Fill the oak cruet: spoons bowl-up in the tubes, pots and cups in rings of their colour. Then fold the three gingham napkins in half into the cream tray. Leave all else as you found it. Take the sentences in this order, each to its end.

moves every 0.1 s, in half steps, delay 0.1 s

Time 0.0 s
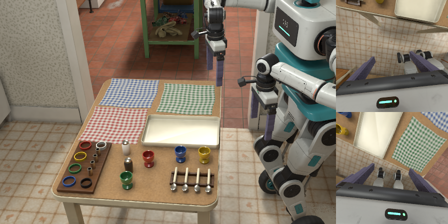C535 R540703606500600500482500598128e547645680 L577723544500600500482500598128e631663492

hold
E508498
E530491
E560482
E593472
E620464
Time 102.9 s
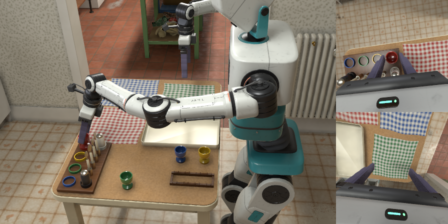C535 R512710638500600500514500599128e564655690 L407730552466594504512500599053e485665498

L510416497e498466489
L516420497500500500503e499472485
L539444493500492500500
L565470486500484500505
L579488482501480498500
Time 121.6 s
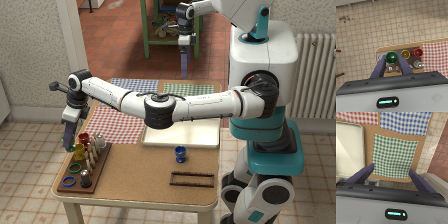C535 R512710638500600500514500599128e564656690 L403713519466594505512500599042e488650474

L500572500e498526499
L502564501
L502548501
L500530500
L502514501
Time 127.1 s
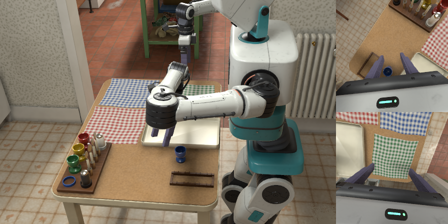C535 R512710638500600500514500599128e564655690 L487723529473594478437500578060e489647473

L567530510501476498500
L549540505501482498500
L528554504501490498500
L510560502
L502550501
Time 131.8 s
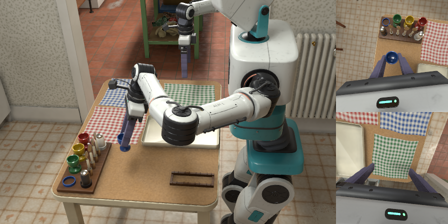C535 R512710638500600500514500599128e564656690 L449708513466594496489500599043e503644447

L428480476500528500500
L428484476499524502500
L427486479499520502500
L425490485499512502500
L423496489
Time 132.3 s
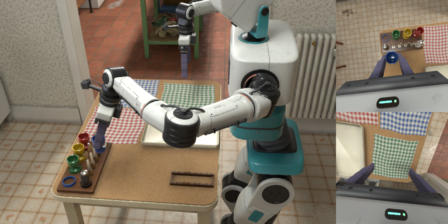C535 R512710638500600500514500599128e564656690 L428703507467594504512500599043e501645449

L421500488
L421500488
L422502491
L426512492
L447536493
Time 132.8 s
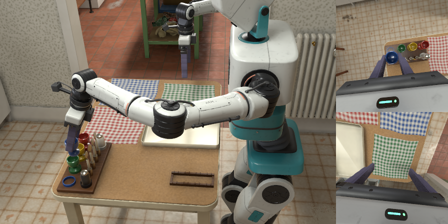C535 R512710638500600500514500599128e564656690 L409703504467594504513500599043e494646460

L470560495
L485574499
L497576501
L502572501
L503564499
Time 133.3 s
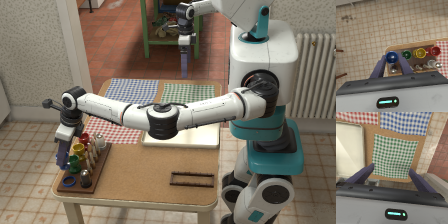C535 R512710638500600500514500599128e564656690 L401719503466594504512500599043e491654466

L501548498
L500530500
L501514503
hold
L500500500
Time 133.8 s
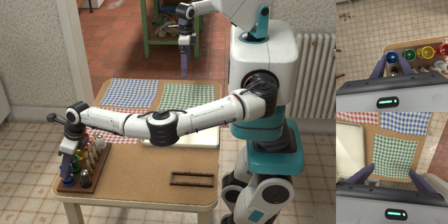C535 R512710638500600500514500599128e564656690 L401731503466594504512500599043e490659466

hold
hold
L500504500
L499508497
L499510497
L500508500
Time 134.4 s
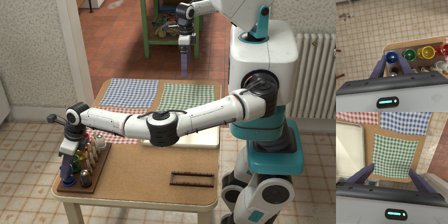C535 R512710638500600500514500599128e564656690 L401732502466594504512500599043e490660466

L500508500
L500508500
L500508500
L500508500
L500510500
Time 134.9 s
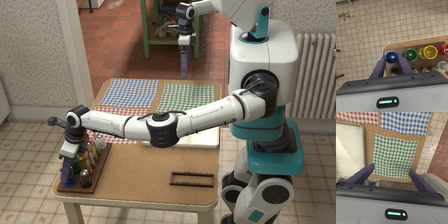C535 R512710638500600500514500599128e564656690 L401735502466594504512500599043e490661467

L500510500
hold
hold
E495500
E478498
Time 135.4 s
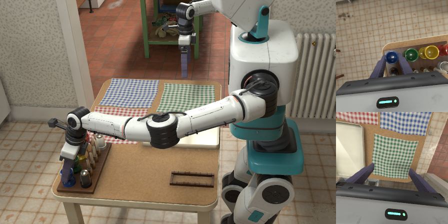C535 R512710638500600500514500599128e564656690 L401736502466594504512500599043e490662467

E453496
E424493
E396490
E372488
E354486
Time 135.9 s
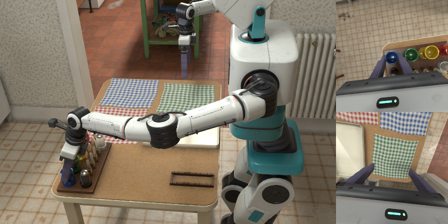C535 R512710638500600500514500599128e564656690 L401736502466594504512500599043e490662467

E341485
E335485
E336485
E344485
E359486
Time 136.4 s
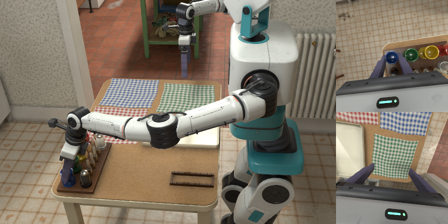C535 R512710638500600500514500599128e564656690 L401736502466594504512500599043e490662467

E379488
E405491
E434494
hold
hold
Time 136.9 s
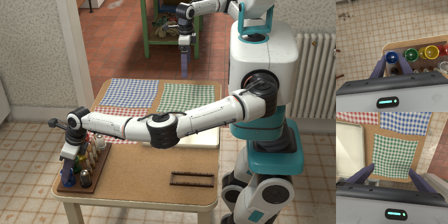C535 R512710638500600500514500599128e564656690 L401736502466594504512500599043e490662467

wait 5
L500502500500500500510
L500502500500500500508
hold
hold
hold
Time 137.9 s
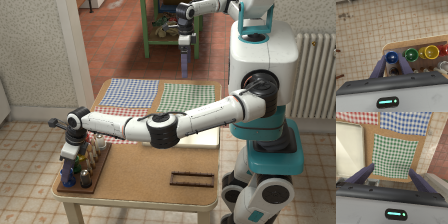C535 R512710638500600500514500599128e564656690 L401736502466594504513501599043e490662467

hold
hold
hold
R499500488500494500500 L500480500
R496500476500486500492 L502458500
R495500463500480500500 L504436498
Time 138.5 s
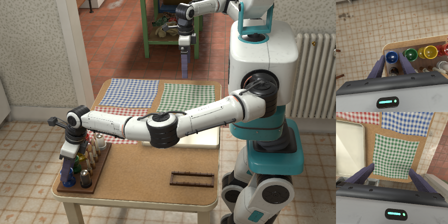C535 R511710635500600500509500600128e561656690 L401732502466594504513500599051e491660466

R493500455500476500488 L506422498e505454490
R494500451500476500500 L508416499e505452492
R494500451500476500495e453490482 L514420499500498498500
R492498451500474500500e453490482 L532442496502490496500
R492498451498474500495 L551464492504480496500
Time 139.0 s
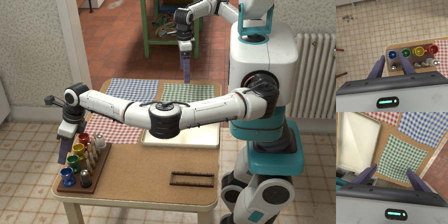C535 R509710622500600501485499599111e548654685 L405711502466594503509500600051e493649462

R492500451498474500500 L565484489504474494500
R492500453500474500496 L575494490505470492503
R492500453500476500500 L579498490505468492500
R494500451500476500495 L581500490505470492500
R494500451500474502500 L575500494505470492500
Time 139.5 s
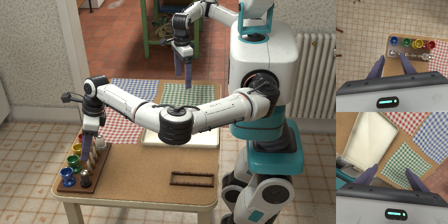C535 R507710608501600501461500592097e534654677 L426708499471596499481496598054e501646449

R492500453500474502495 L567500495505470492500
R492500453498474500500 L558502498505470492500
R494500451498474500496 L552502500505470492500
R494500451500476500500 L552502502507470492500
R492500453500476500495 L554502500507470492500
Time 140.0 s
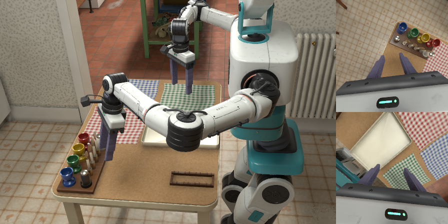C535 R505710595500600500439500580088e522654667 L442709498477597496453493588054e505646443

R492500453500474500500 L554500502505470492500
R492500451500474500495 L552500502505470492500
R494500451498474500500e471492458 L552502502505470492500
R494500451498474502496 L554502502505470492500
R492498453500476502500 L554500502505470492500
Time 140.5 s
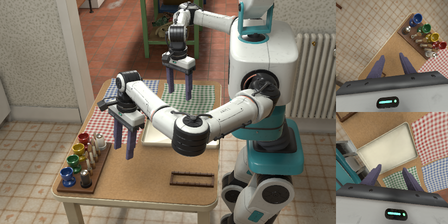C535 R503710583501600500423500564074e515653657 L456709499484599495431493572054e508646441

R492498453500476500495 L554500502505470492500
R492500451500474500500 L554502502505468492500
R494500451498474500495 L554502502507468492500
R494500453498476500500 L554500502506470494500e519494485
R492500453500476502496 L554500502504470494500
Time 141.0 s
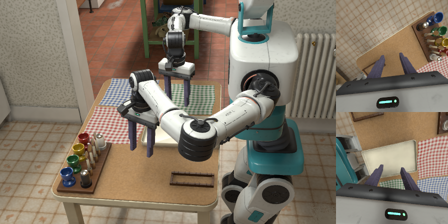C535 R501709568501600500409500541064e507653642 L472709499492600496411495545054e513646436

R492500451500474502500 L552500504505470492500
R492498451500474500496 L552502504505470492500
R493498457498476500500 L548500502505472492500
R495500463498480500500 L542500501504476494500
R496500472500486500500 L534500503502482496500
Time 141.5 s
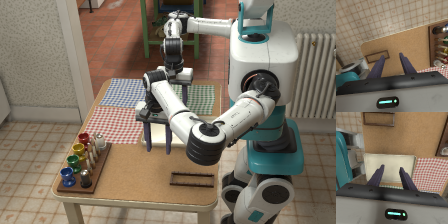C535 R499709557500600500402500520056e504652632 L485709500498600499402499521054e517646433

R498500480500490502500 L522500502502488496500
L510500501
hold
L500500502500500500500
hold
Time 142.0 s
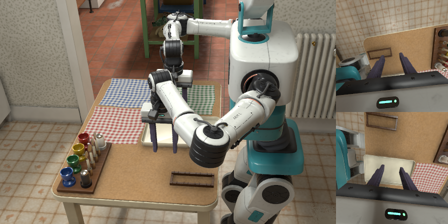C535 R498709553500600500401500514056e503652627 L489709500500600500401500514054e519647431

E501500
E513502
E536506
E566511
E596515
E622519
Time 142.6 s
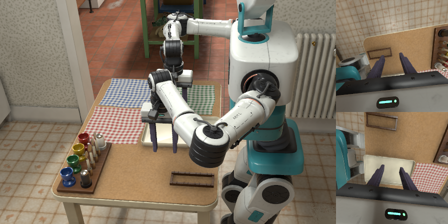C535 R499709553500600500401500514056e503652627 L489709500500600500401500514054e519647431

E642522
E654524
E658524
R499500499 E653524
E640522
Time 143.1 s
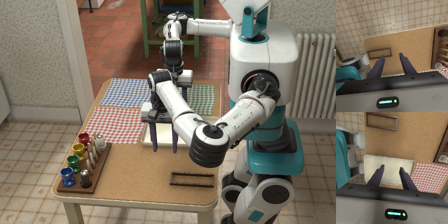C535 R498709553500600500401500514056e503652627 L489709500500600500401500514054e519647431

E620519
E593514
E561509
hold
hold
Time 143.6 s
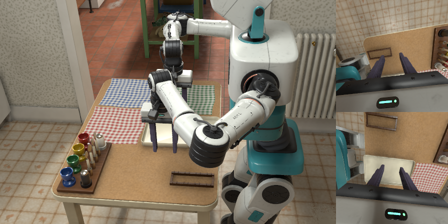C535 R498709553500600500401500514056e503652627 L489709500500600500401500514054e519647431

hold
hold
hold
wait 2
B496500500
B486500500
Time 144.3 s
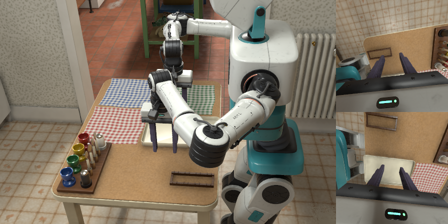C535 R498709553500600500401500514056e503652627 L489709500500600500401500514054e519647431

B472500500
B458500500
L504498498 B449500500
B444500499
B443500499
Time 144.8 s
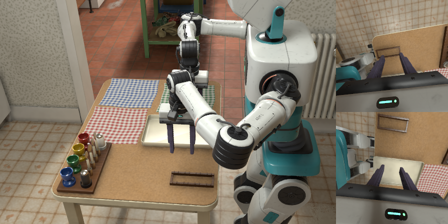C535 R519709550500600500401500514056e527652624 L510709497500600500401500514054e542647428

B446500500
B454500500
B465500500
B478500500
B492500499
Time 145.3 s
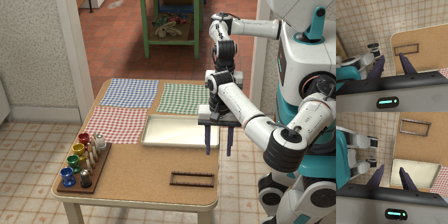C535 R545709547499600500401499514056e550652621 L535709494500600500401500514054e565647425

B501500496
B502500490
B501500482
B500500475
R502500502 L500500502 B499500469
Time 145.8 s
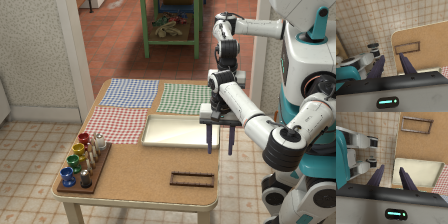C535 R545709550500600500402500518056e553652625 L533709498500600500402500518054e559647428

B499500463
B499500457
B500500451
B500500445
B500500440
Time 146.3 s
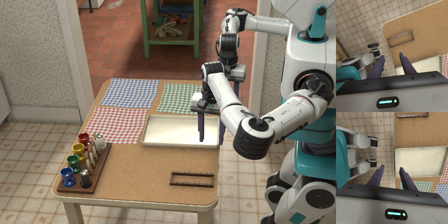C535 R547709564500600500406500534056e569652637 L527709514500600500406500534054e539647443

L500500502 B500500436
B500500432
B500500428
R501500502 B500500425
B500500423
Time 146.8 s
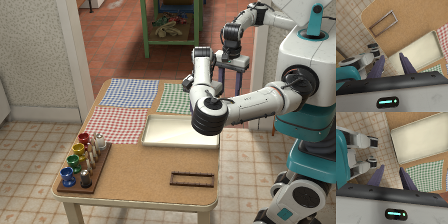C535 R555709585500600500418500558056e596652651 L522709543500600500418500557054e515647471

B500500421
B500500419
B500500418
B500500418
B500500419
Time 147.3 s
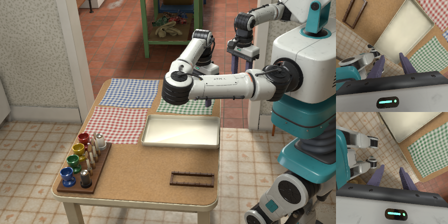C535 R571709607500600500440500580056e630652656 L526709577500600500440500580054e497647511

B500500420
B500500422
B500500424
B500500426
B500500429
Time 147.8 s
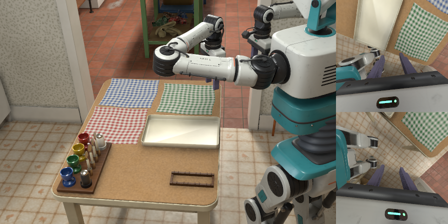C535 R590709621500600500465500594056e657652653 L539709604500600500464500593054e493647545

B500500433
B500500438
B500500443
R498500499 B500500447
B500500453
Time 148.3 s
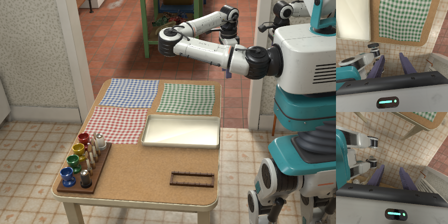C535 R612709629500600500492500600056e687652640 L558709626500600500491500600054e498647585

B500500459
L498500500 B500500465
B500500471
B500500478
B500500485
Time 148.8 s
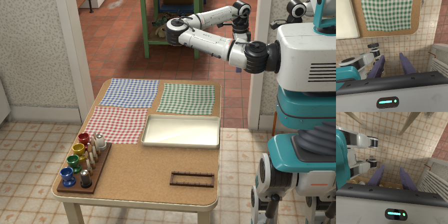C535 R623709631500600500506500600056e698652632 L570709636500600500505500600054e504647601

R498500500 L498500498 B500500492
B502500498
B509500501
L500500502 B520500501
B531500500
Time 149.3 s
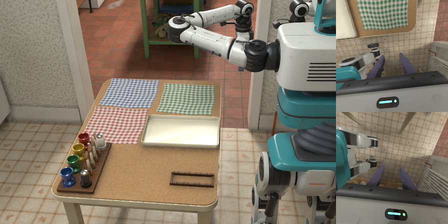C535 R625709633500600501508499600056e699652635 L572709639500600500507500600054e505647607

B541500500
B550500501
B556500501
B560500501
B563500501
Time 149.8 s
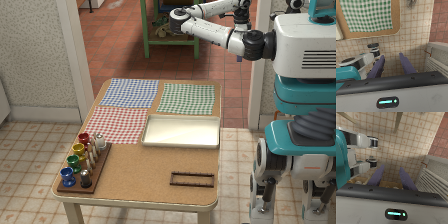C535 R626709656500600501507499600056e701652657 L573709662500600500507500600054e506647628

B564500501
B563500501
B560500502
B555500501
B548500501
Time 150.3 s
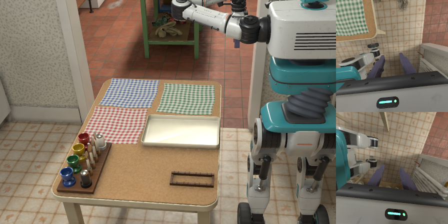C535 R629709692500600500507500600056e703652692 L575709697500600500507500600054e509647662

B540500501
B531500501
B520500500
B509500500
hold
